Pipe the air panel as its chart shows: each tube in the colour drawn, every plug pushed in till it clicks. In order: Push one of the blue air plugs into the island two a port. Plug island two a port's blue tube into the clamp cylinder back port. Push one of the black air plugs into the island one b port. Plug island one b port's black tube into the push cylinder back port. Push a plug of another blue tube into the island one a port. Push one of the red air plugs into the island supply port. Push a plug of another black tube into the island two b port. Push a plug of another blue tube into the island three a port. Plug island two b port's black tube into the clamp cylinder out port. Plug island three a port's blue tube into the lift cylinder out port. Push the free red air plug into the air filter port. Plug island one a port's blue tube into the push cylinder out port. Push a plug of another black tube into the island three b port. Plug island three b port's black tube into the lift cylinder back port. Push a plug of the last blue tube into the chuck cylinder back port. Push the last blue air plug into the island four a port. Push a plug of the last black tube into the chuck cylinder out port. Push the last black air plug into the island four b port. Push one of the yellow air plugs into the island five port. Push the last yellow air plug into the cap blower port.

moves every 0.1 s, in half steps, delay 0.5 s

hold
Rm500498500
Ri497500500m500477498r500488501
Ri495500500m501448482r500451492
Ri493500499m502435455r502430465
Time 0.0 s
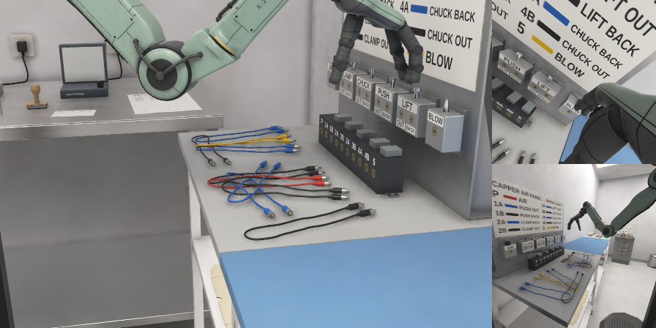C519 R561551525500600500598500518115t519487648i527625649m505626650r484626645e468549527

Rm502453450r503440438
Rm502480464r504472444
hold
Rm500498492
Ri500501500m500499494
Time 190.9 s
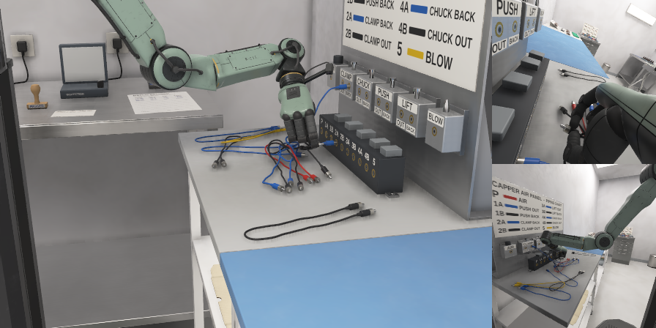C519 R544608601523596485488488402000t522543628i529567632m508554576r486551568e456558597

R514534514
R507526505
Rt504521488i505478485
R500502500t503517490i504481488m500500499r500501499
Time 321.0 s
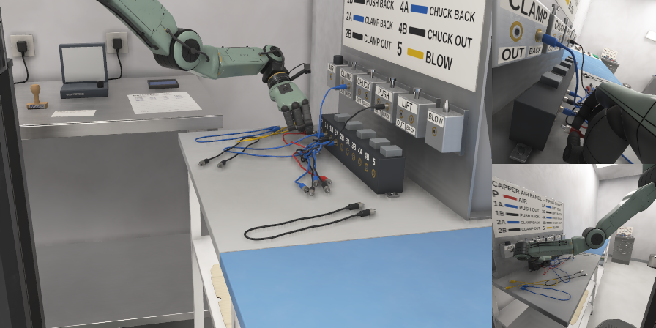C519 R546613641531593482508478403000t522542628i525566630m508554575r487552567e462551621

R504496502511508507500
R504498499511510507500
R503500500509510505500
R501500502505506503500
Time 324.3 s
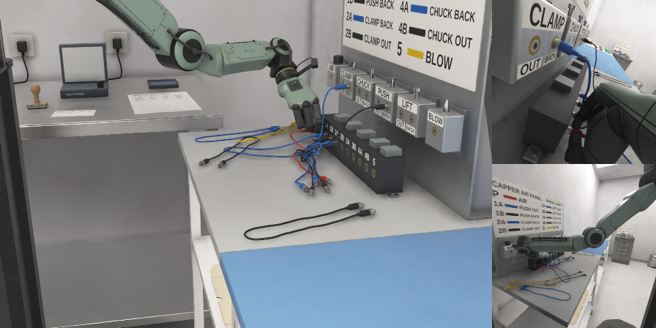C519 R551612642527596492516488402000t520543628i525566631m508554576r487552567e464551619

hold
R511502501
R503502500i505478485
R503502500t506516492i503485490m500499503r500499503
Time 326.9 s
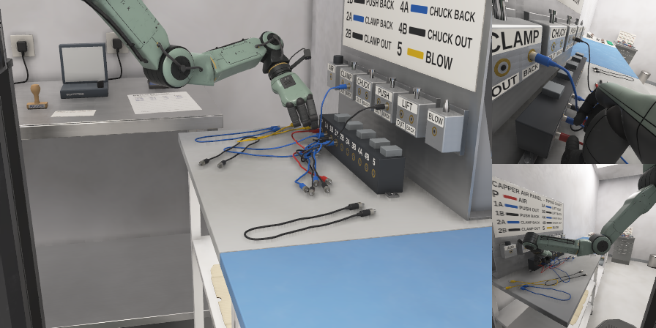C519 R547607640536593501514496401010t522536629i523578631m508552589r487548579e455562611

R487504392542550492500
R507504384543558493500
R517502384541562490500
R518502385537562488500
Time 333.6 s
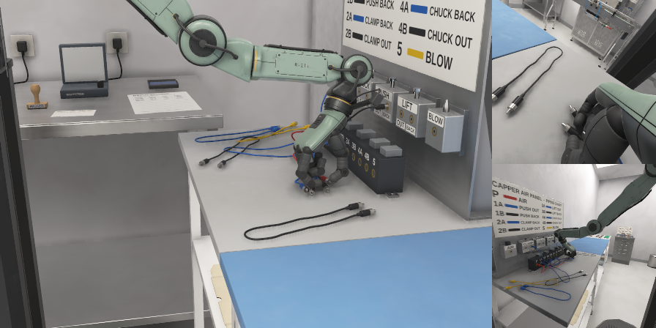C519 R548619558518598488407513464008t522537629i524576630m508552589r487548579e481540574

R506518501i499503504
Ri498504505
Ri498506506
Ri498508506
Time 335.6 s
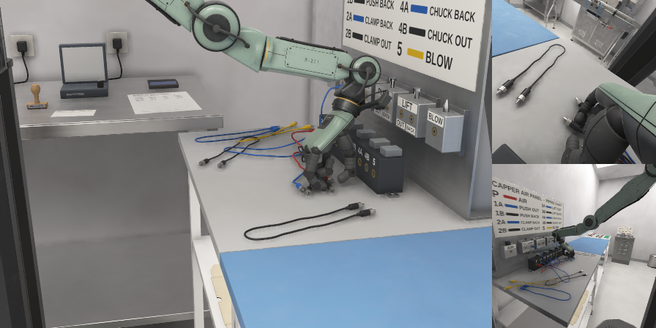C519 R552619560518598488408513464012t522537629i522583635m508552589r487548579e487533575

hold
R499504498498500501500
R496508498498502504500
R497508497
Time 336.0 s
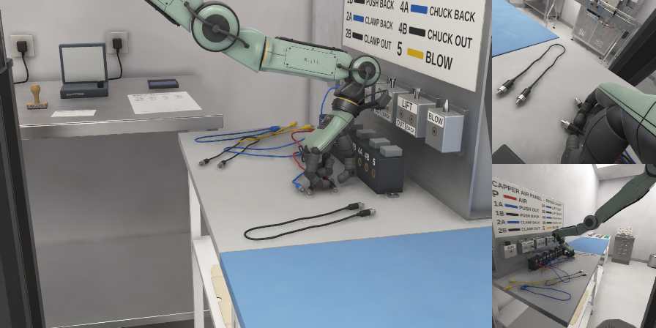C519 R552619560519598488408514464008t522537629i523577631m508552589r487548579e487533575

R499510498
hold
hold
hold
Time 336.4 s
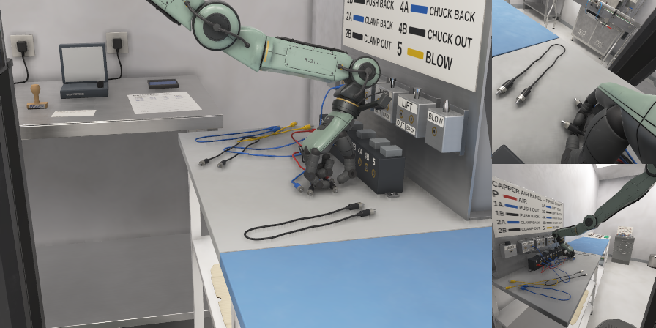C519 R552620560518598488407513464008t522537629i523576631m508552589r487548579e488533575

hold
hold
hold
hold
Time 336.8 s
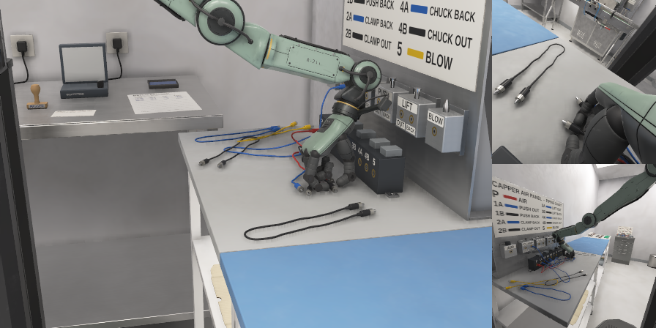C519 R551621559517598487407512465008t522537629i524576630m508552589r487548579e490530576

R500502500
Rt500499500i500499501
Rt500502500i500496501
hold
Rt500504500i500495500
Ri501495500
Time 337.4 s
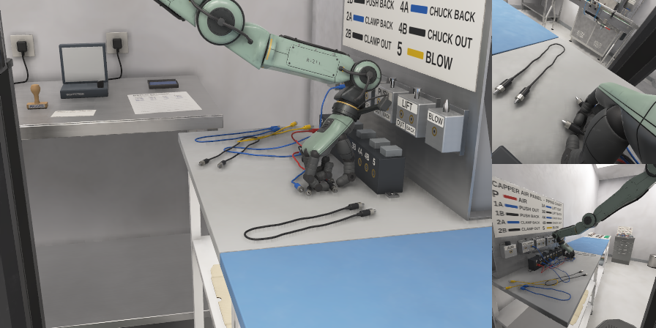C519 R551621560517598487407512465008t522537629i524576630m508552589r487548579e490530576

Rt500503500i501495500
R500502500t500498500i500499500
Rt501501499i500499499r500500499
R500504500t501504497i500497498m500500496r500500497
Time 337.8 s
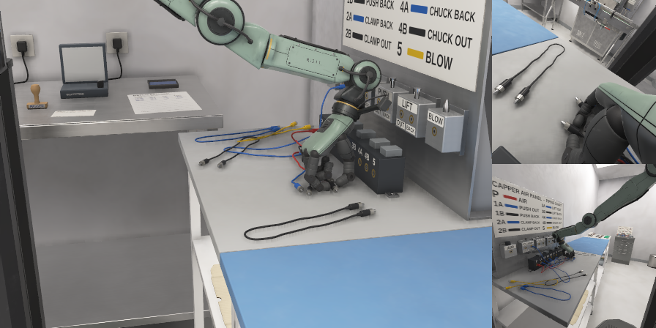C519 R551621560517598487407511465005t522538629i524572631m508552589r487548579e490530576

Rt501507497i501496498r500500496
Rm500500496
Rt501506498i501495498m500500496r500500497
R502502499m500500496r500500497
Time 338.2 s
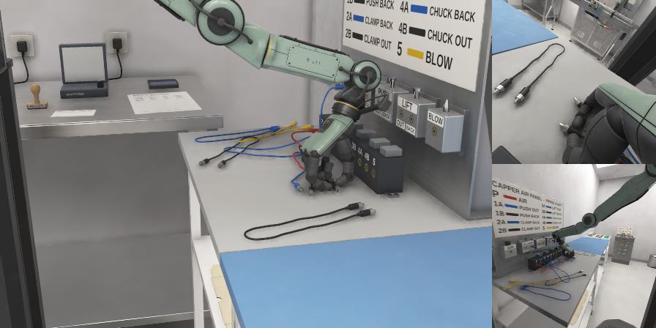C519 R551621560517598487407512465002t522539629i525568631m508552589r487548579e490530576

R502504499m500500496r500500497
Rt501506498m500500496r500501497
Rm500500496r500501497
hold
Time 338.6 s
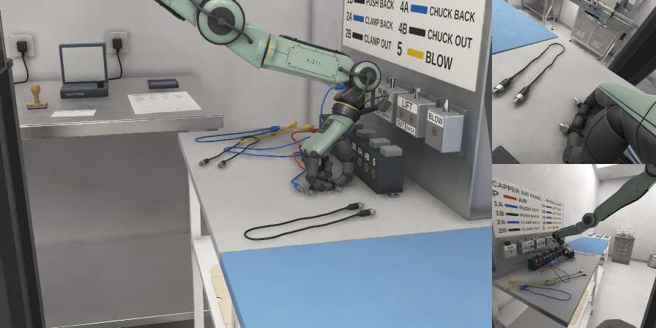C519 R551622560517598487407511465000t522541628i525568630m508552585r487548576e490530576

Ri501494498m500501497r500501497
hold
hold
R503496500501498494500t501508496i501493497r500501499
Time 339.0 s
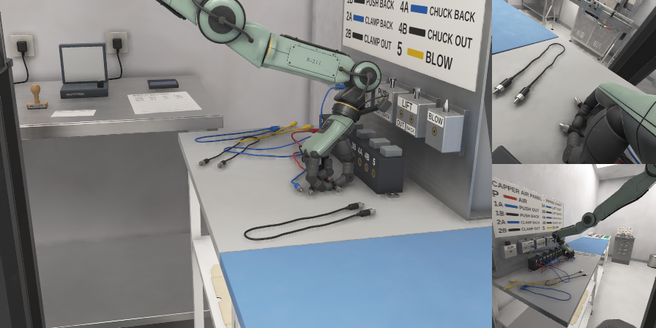C519 R551622560517598487407511465000t522541628i525567629m508553579r487549572e491529576

R500490500501498492500t502515492i502487493m500500502r500501501
R493486501501498489500t503522488i504481488m500500501r500501500
R493486501501496489500i504481488
R493486501501496489500t504522488i504480488m500500499
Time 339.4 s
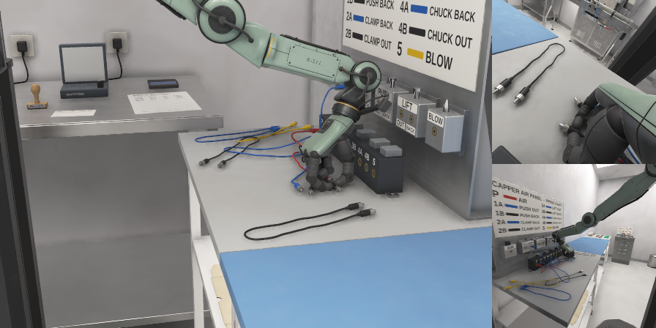C519 R551622560517598487407511465000t522541628i525567630m508554576r487550568e491529576

R494482502501496489500
R488478504500488490500r500500499
R482472507500480490500
R478468508500478490500
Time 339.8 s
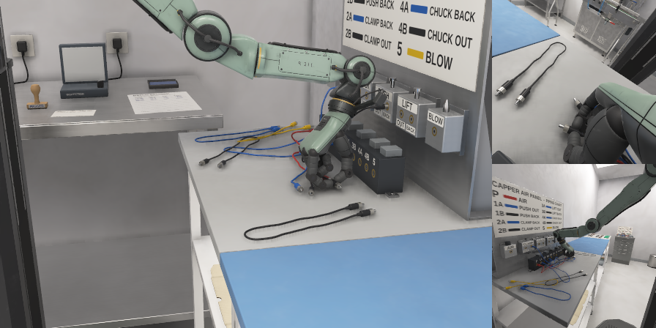C519 R551619560523597489409518464000t522543628i525567630m508554577r487551569e483538575

R476468509498476488500
R473466514500470490500
R468464521500462490500
R465464523498458488500
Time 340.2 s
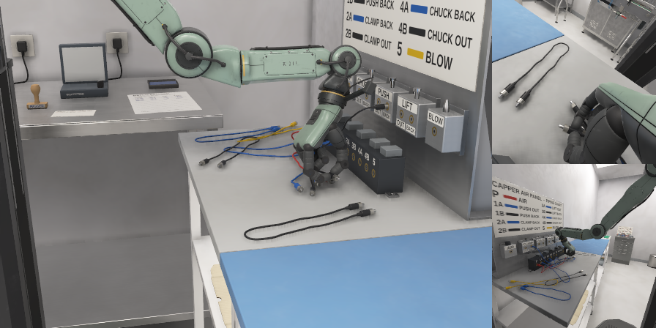C519 R550615561532594492413525457000t522543628i525566630m508554576r487551568e473547575

R461464534499448493500
R458464549499436498500
R461470563500430503500
R466476569499430506500
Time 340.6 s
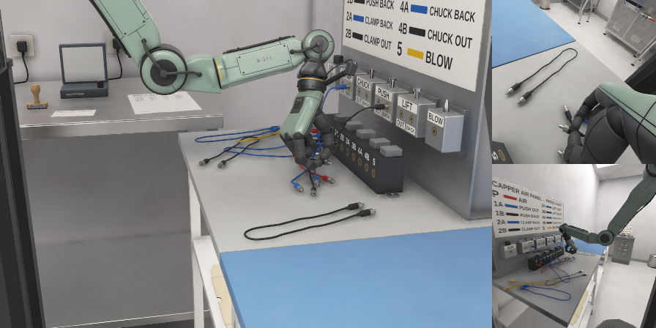C519 R544607564540591500427532440000t522543628i525566630m508554576r487551567e459556575

R484480572501436507500
R505484576502442512500
R529492574501454514500
R547502568501464514500
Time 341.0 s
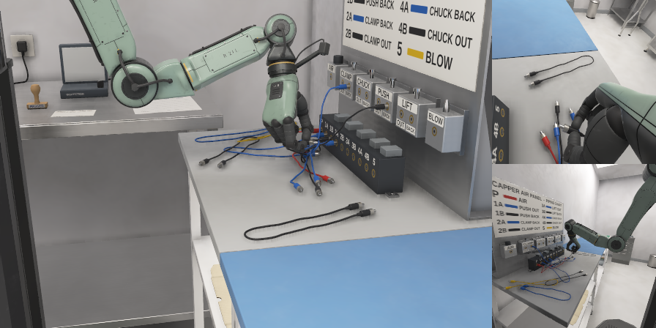C519 R535599573540590517459534415000t522543628i525566630m508554576r487551567e442563575

R558512553502478512500
R562522535499488508500
R559528522
R553532514501500502500
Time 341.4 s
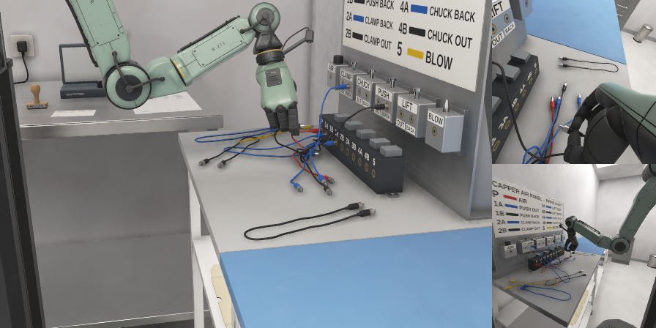C519 R532595590522592532500533406000t522543628i525566630m508554576r487551567e438564577

R540536509
R525538503
R513538500
R504536499t504522487i504479486
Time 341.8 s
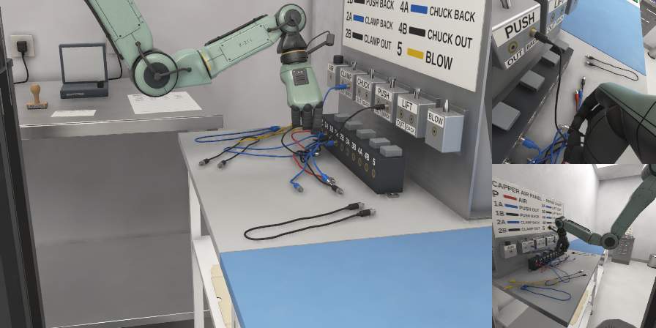C519 R544598601509594534512533406000t522543628i525566630m508554576r487551567e451559583

R502532499
R500530500
R500518500
R500508500
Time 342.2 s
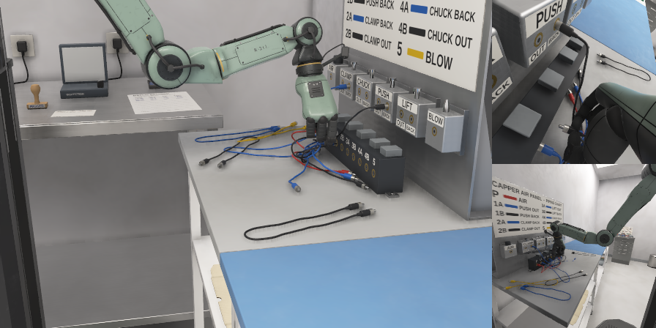C519 R552606603508593535512534407000t522543628i525566630m508554576r487551567e459555585

hold
hold
hold
hold
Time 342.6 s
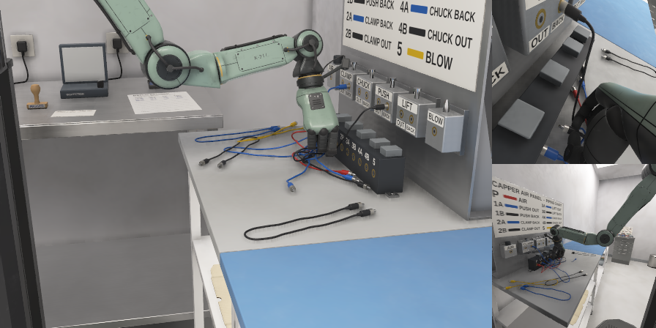C519 R552613603508593535511534407000t522543628i525566630m508554576r487551567e458555585

hold
hold
R500500503501504494500
R500498503500508487500
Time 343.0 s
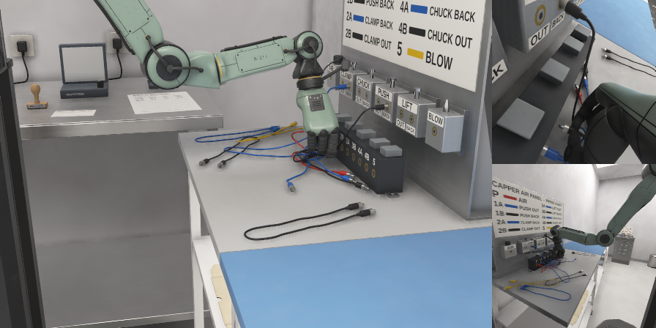C519 R553613603509593535511534407000t522543628i525566630m508554576r487551567e458555585

R500498503502508486500
R500500503500508487500
R501500502501506492500
R500502500500502497500
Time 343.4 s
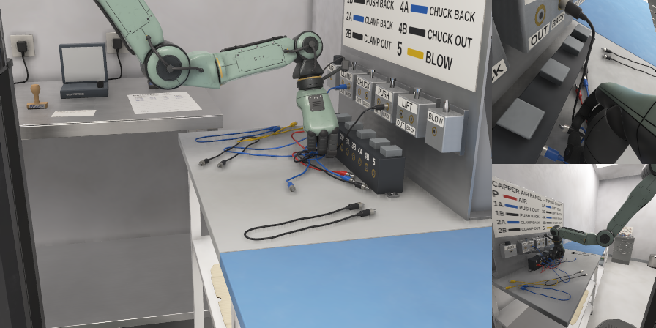C519 R553613603509593535511534407000t521543628i525566630m508554576r487551567e458555585

hold
hold
R501500502
R504500502
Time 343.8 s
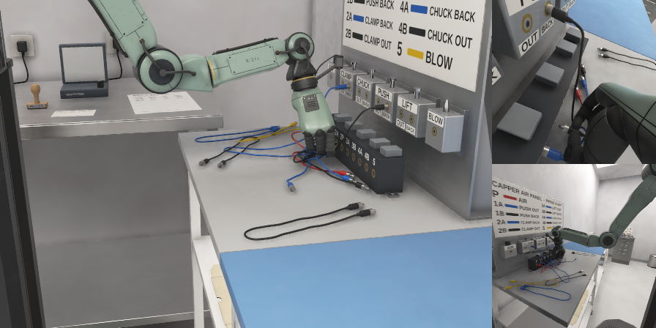C519 R553613603520592534509533406000t521543628i525566630m508554576r487551567e454557584

R507500502500502500500
R510500502
R510500502500502500500
R510500502
R508498501
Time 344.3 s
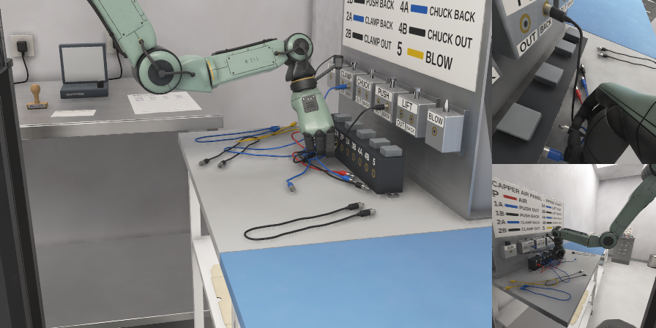C519 R553613603521592534508533406000t521543628i525566630m508554576r487551567e453558584

R508498501
R507498502
R507498502500500500500
hold
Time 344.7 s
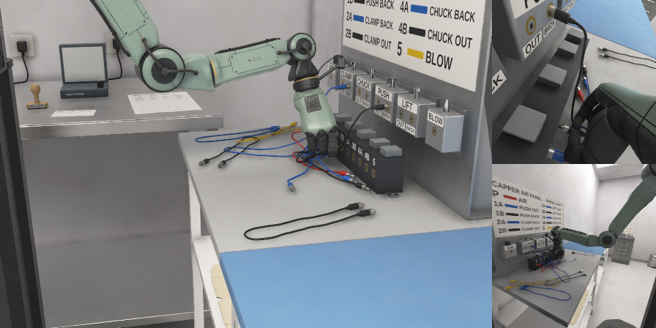C519 R555613604521592534507533406000t521543628i525566630m508554576r487551567e455557585

hold
hold
hold
hold
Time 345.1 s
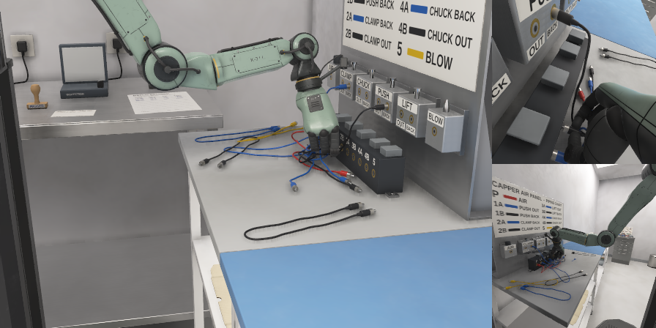C519 R556613604521592534507533406000t521543628i525566630m508554576r487551567e457556585

R508496504
R511496504
R514496504
R517496505
R519498505
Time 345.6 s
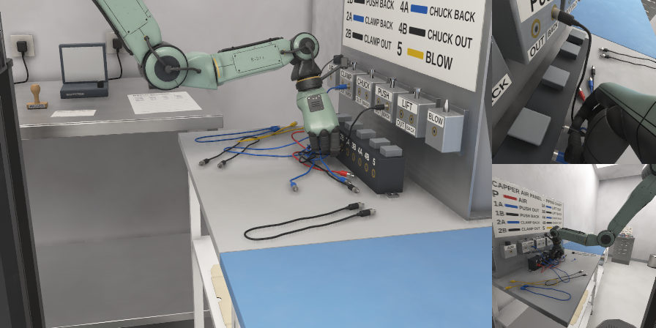C519 R556613604521592534507533406000t521543628i525566630m508554576r487551567e457556585

R521498506
R521496506
R523496507
R526496507
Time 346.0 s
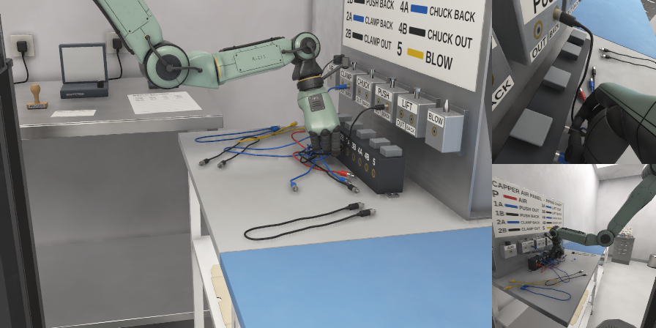C519 R557613604521592534507533406000t520543628i525566630m508554576r487551567e458555586

hold
hold
R512496506
R505496503t507521489i505479487
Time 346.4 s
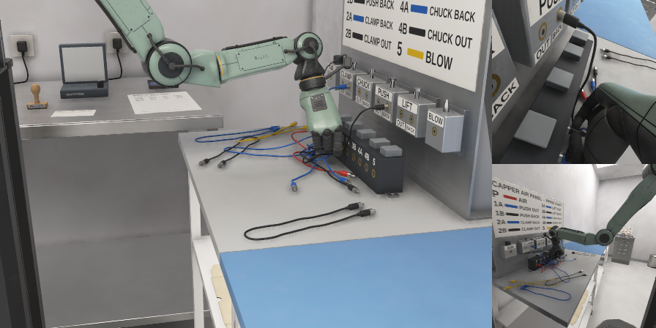C519 R558613604521592533506533406000t519543628i525567630m508554576r487551567e460554586

R504498502t506515492i503485491m500500503r500499503
Rt504503498i500498497m500499508r500497507
Rt503495501i499508500m500498510r500499509
Rt503494501i499509500m500499505r500500508
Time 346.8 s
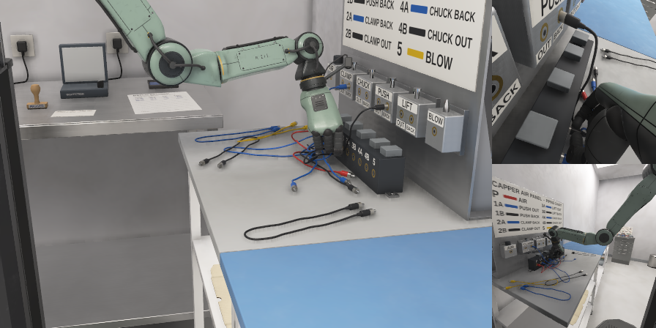C519 R559613604521592533506533406000t518544627i525567630m508554576r487551567e460554586

R504498502t503493501i499509500m500500503r500500506
Rt501496501i499506501m500500503
Rt500499500m499501504r500499502
hold
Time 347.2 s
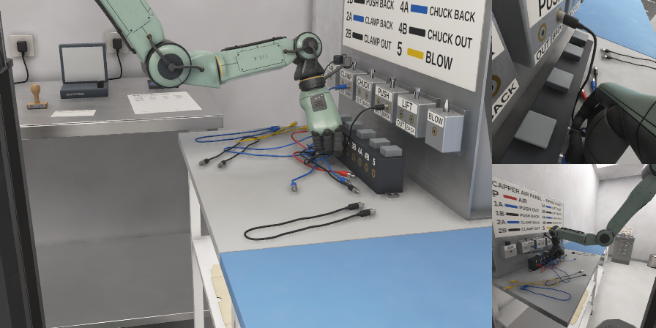C519 R558613604521592534507533406000t520543628i525568630m508553581r487549572e459555586

hold
Rm500500501
Ri500499500
Ri500498500
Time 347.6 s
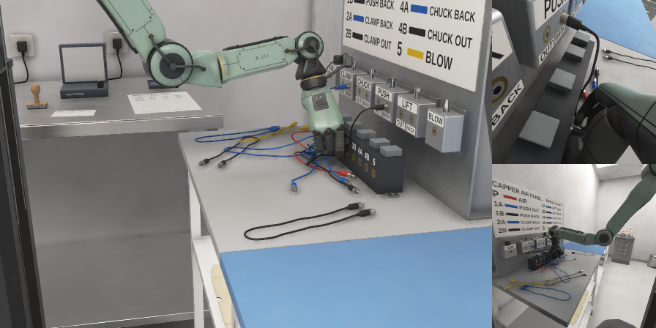C519 R559612605521592534507533406009t523536629i523578630m508552587r487549579e459554586

R499498498
R494484499i500498500
R487466497i500499499
R474454490i500499500
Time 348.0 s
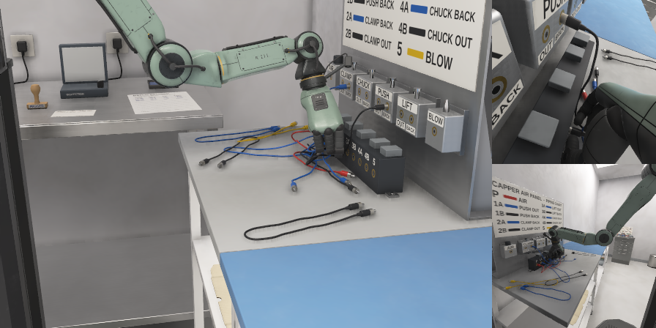C519 R559612605521592534507533406010t523537629i523579631m508552589r487548580e459554586

R459448481
R447448473
R442452467498500501500
R445464451493504501500
R456480435487506500500
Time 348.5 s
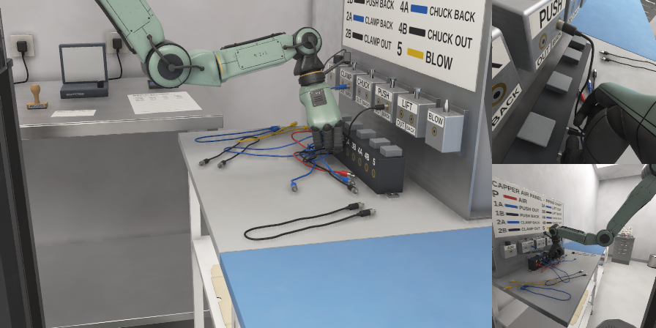C519 R558609604521592534507533406009t523537629i523576631m508552589r487548580e458555586

R469496423483508501500
R482508417480510501500
R500520423480508501500
R514528432483508501500
